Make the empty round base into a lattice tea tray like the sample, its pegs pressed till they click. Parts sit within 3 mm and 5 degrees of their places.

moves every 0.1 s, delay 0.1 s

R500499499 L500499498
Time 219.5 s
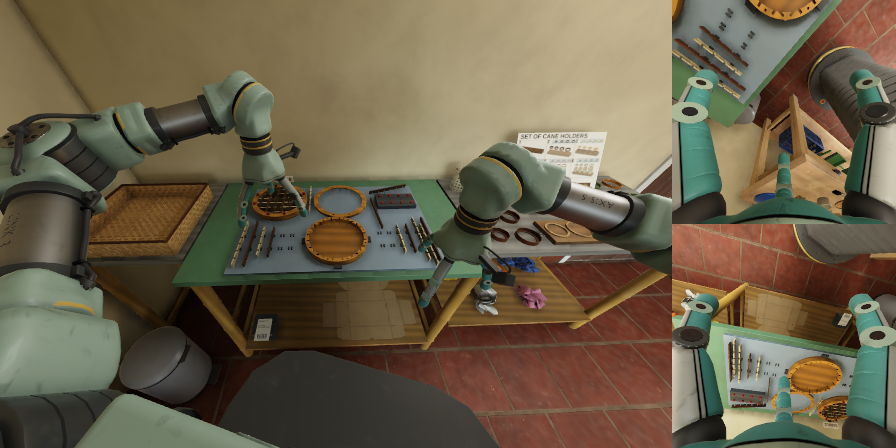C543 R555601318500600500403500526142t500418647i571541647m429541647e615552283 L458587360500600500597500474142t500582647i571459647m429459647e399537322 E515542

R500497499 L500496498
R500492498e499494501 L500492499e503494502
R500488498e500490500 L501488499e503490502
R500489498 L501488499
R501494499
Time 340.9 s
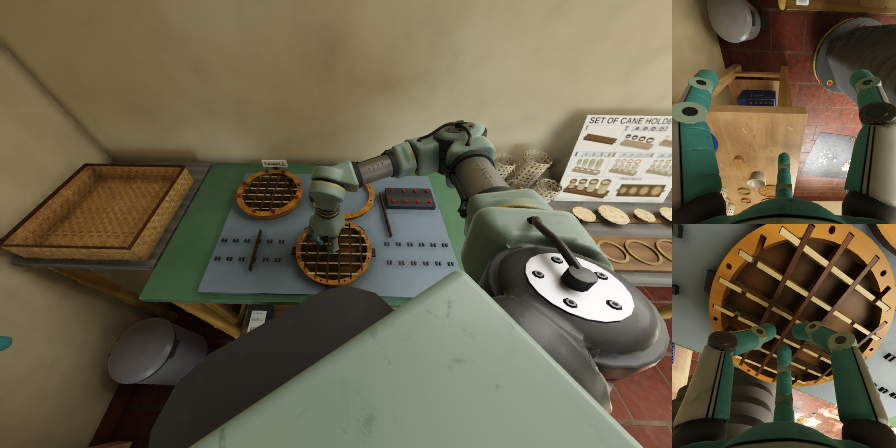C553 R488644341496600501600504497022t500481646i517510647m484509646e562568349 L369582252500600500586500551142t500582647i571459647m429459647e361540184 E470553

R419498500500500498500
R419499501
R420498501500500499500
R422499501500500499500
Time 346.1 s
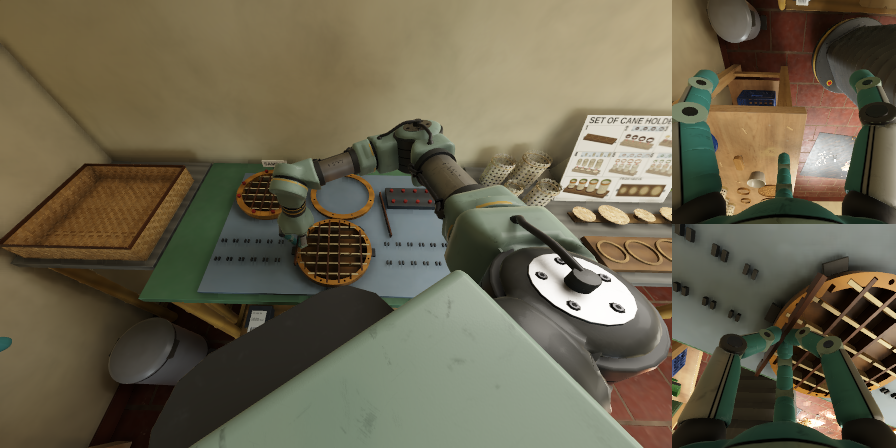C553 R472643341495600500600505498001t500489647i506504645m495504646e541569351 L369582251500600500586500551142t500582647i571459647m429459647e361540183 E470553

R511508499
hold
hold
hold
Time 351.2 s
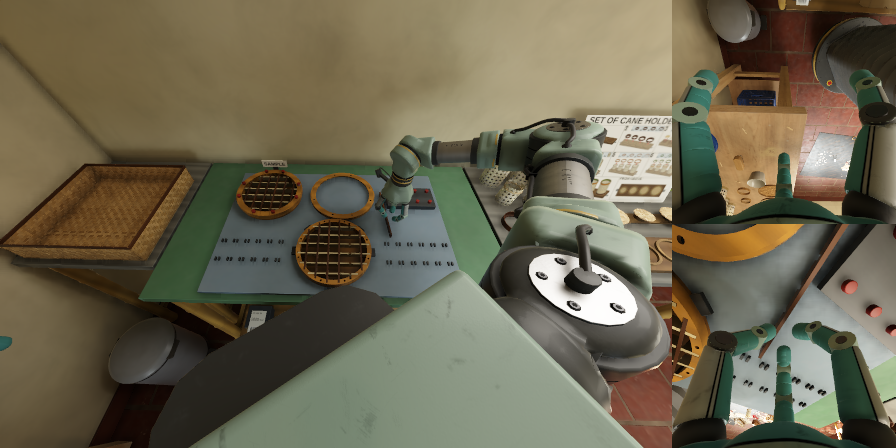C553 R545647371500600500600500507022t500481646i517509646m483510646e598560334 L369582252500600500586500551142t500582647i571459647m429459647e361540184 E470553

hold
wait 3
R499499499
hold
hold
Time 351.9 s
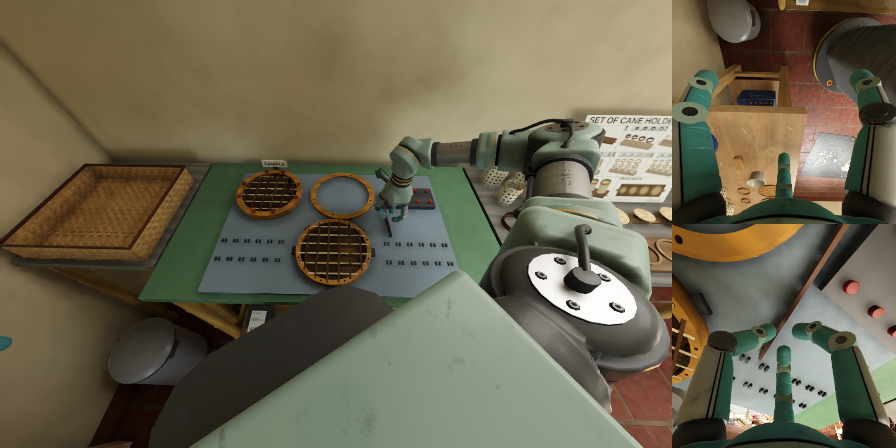C553 R544647371500600500600500507022t500481646i517509646m483510646e598560334 L369582252500600500586500551142t500582647i571459647m429459647e361540184 E470553

R500498499
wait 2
R500501499
R500504499
R500511499
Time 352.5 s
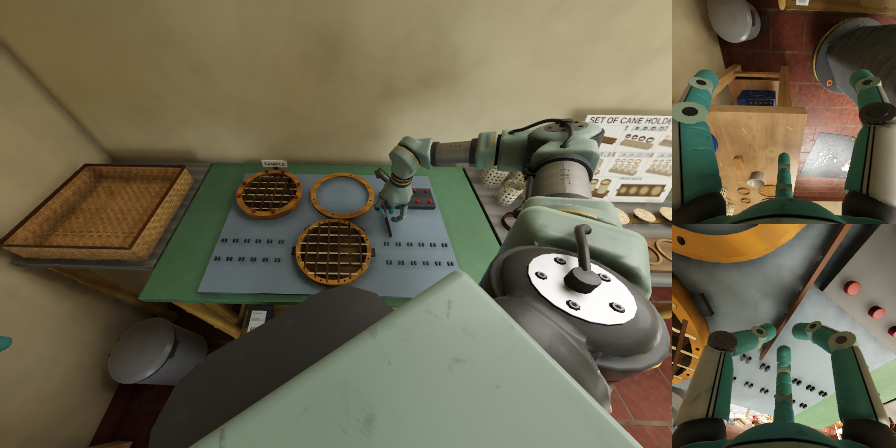C553 R544647371500600500600500507022t500481646i517509646m483510646e597560334 L369582252500600500586500551142t500582647i571459647m429459647e361540184 E470553

R501515499t500502500i498499500m503499500
R501515499t500503499i496498498m505498498
R501511499t500502500i498499500m502499500
R500505499t500504501i497498501m503498501
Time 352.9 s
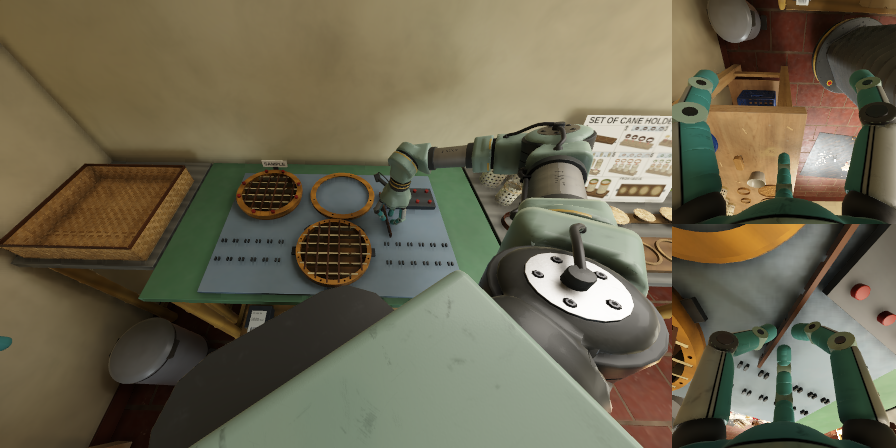C553 R544652371500600500600500507018t500483646i515509646m485509646e596562334 L369582252500600500586500551142t500582647i571459647m429459647e361540184 E470553

Rt500503501i498499501m502498501
Rt500504500i496498500m504498500
Rt500505500i495497500m505497500
Rt500505500m505497500
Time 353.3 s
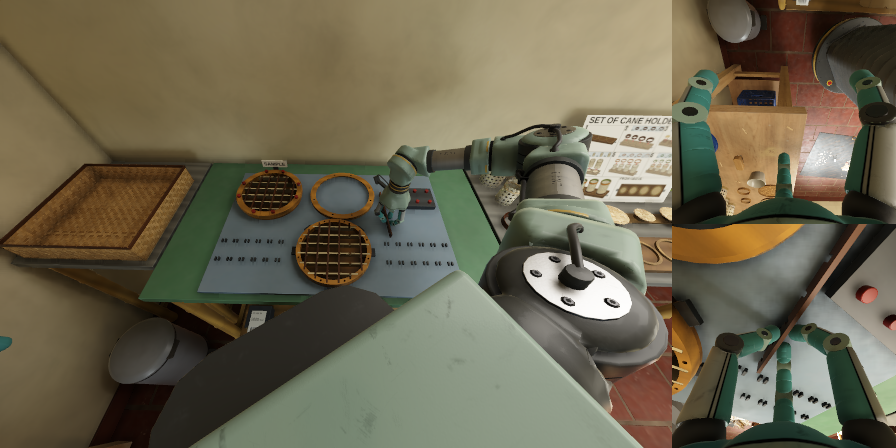C553 R544653371500600500600500507011t500486647i512507647m488507647e596562335 L369582252500600500586500551142t500582647i571459647m429459647e361540184 E470553

Rt500499500i500499500m505497500
Rt500499499i501500499m506496499
Rt500506497i495496497m504496497
Rt500513495i488493494m510493493
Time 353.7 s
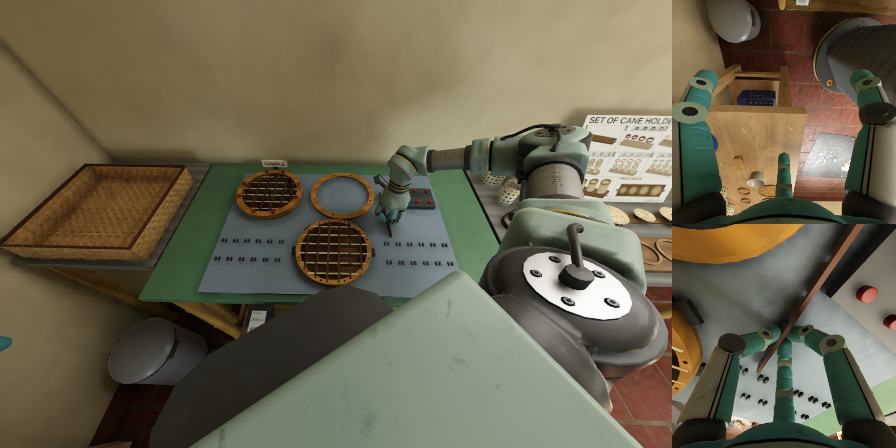C553 R544653371500600500600500507007t500486647i510506647m493505648e596562335 L369582252500600500586500551142t500582647i571459647m429459647e361540184 E470553

Rt500517492i482490489m514490488
Rt500517492i484489490m516489488
Ri484490489m515489488
R500494499t500515492m515489489
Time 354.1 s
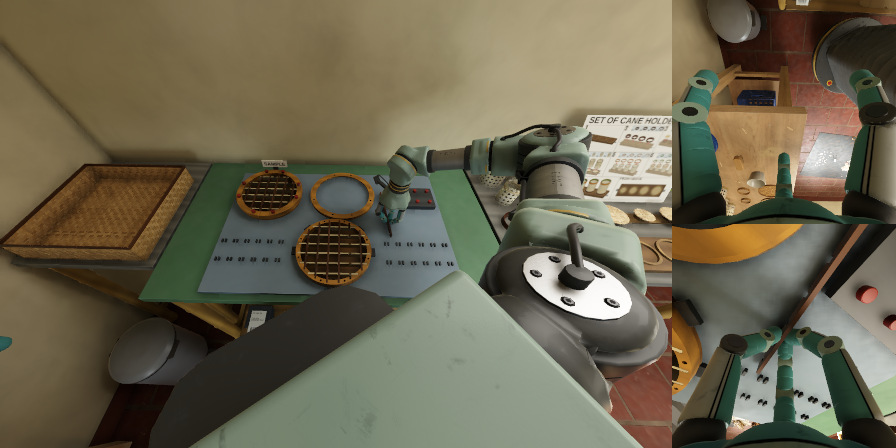C553 R544653371500600500600500507001t500489647i506505645m495505646e596562334 L369582252500600500586500551142t500582647i571459647m429459647e361540184 E470553

R500488499
R496477495500501500500
R491469488
R479470474500502501500
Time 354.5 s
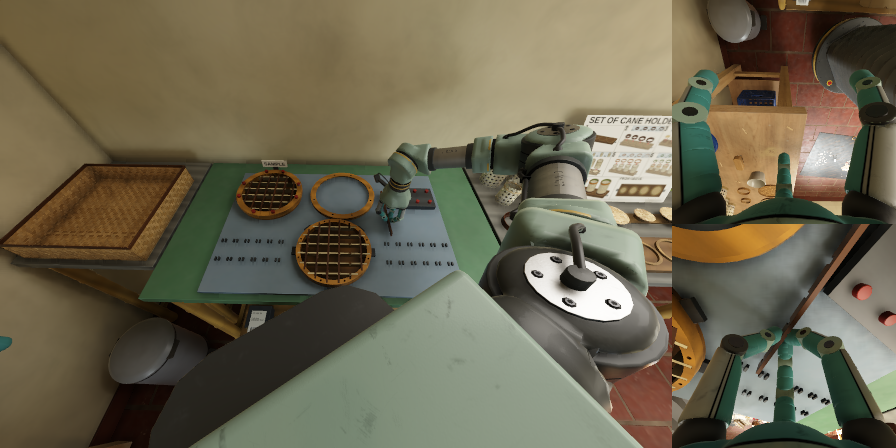C553 R544650371500600500600500507001t500489647i506505645m495505646e597561334 L369582252500600500586500551142t500582647i571459647m429459647e361540184 E470553

R467478460500503502500
R456489447500503502500
R449495441500504502500e480505514
R447498437500504503500
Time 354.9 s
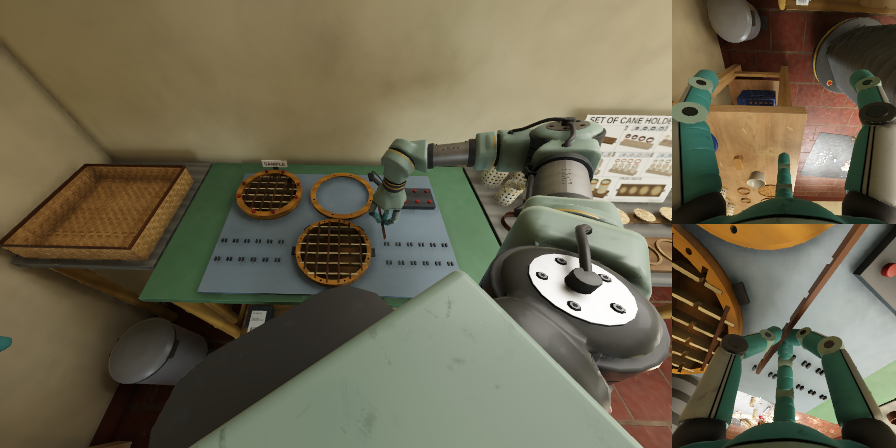C553 R534643360498600501600502504001t500490647i506505645m495505646e597560334 L369582252500600500586500551142t500582647i571459647m429459647e361540184 E470553

R447499438500504503500t500516491
R454501444499503503500
R461503454499503502500
R475506469
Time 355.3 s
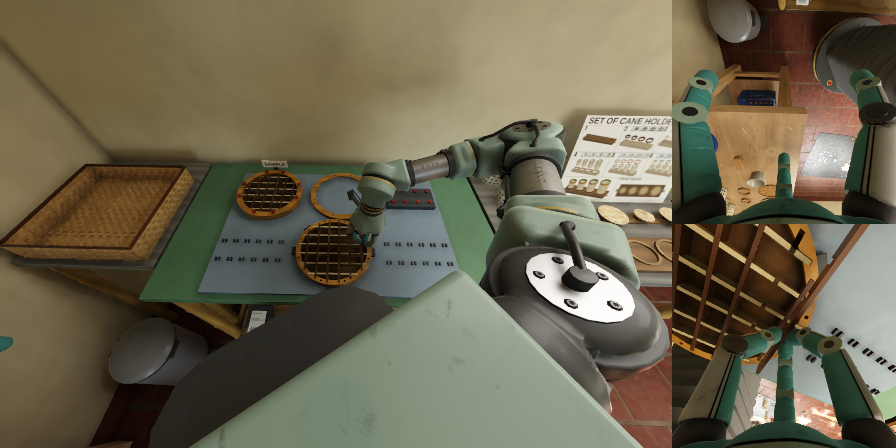C553 R517643340496600501600504500001t500490647i506505645m495505646e587564340 L369582252500600500586500551142t500582647i571459647m429459647e361540184 E470553

R486508482
R495507492
R499504497500500501500
hold
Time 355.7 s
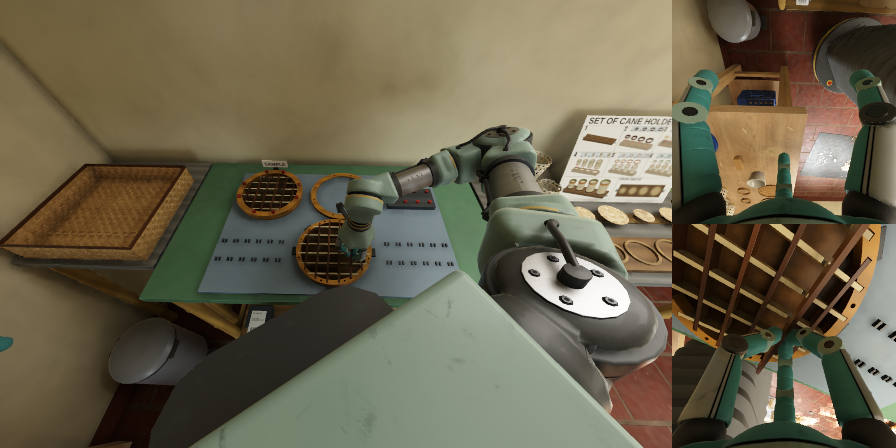C553 R510645332495600500600505498001t500490647i506505645m495505646e580568343 L369582252500600500586500551142t500582647i571459647m429459647e361540184 E470553

hold
hold
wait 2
R502499500
hold
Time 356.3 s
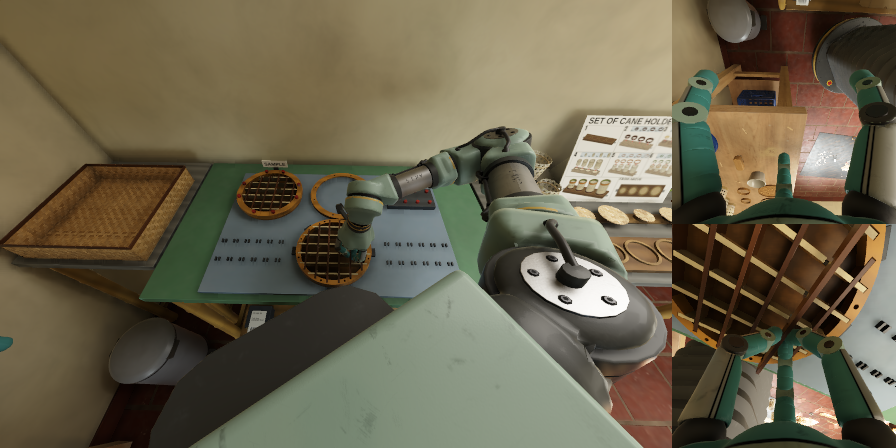C553 R510646332494600501600506498001t500490647i506505645m495505646e580568343 L369582252500600500586500551142t500582647i571459647m429459647e361540184 E470553

hold
hold
hold
R501500499502499501500
R501501498503498501500
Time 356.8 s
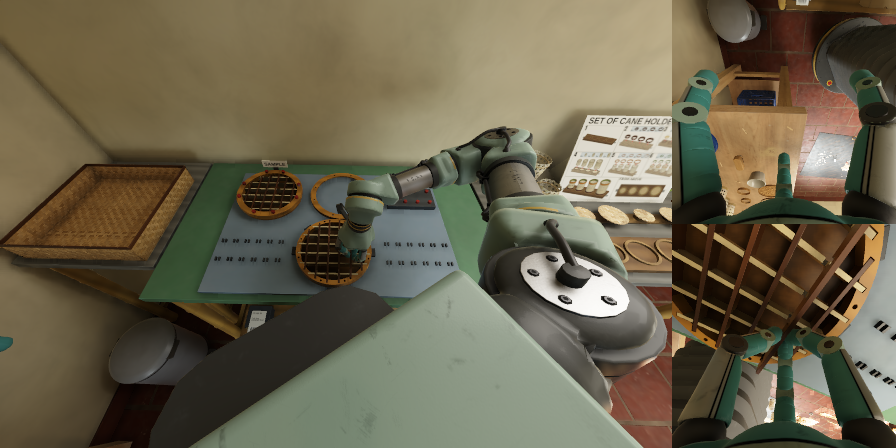C553 R510646332494600501600506498001t500490647i506505645m495505646e580568343 L369582252500600500586500551142t500582647i571459647m429459647e361540184 E470553

R501503498
R501503498501499501500
R501503499t500515492m516489488
R501503499
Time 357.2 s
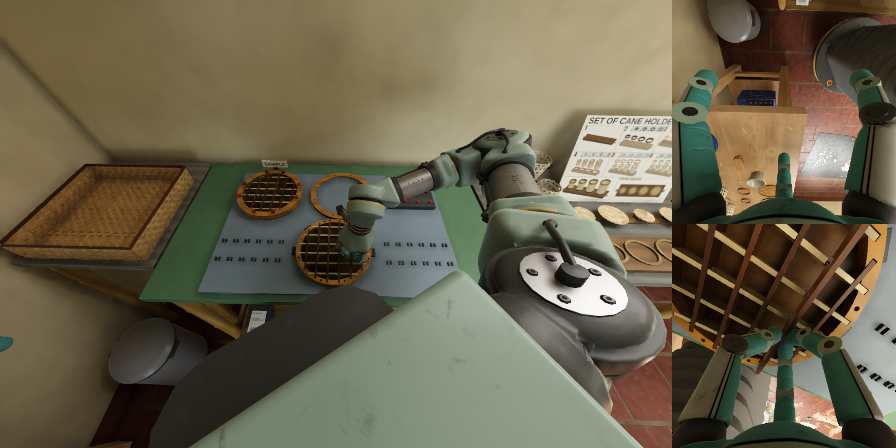C553 R510647332493600503600507500001t500490647i506505645m495505646e580569343 L369582252500600500586500551142t500582647i571459647m429459647e361540184 E470553

R501504500
R501504500
R501504500
R501504499
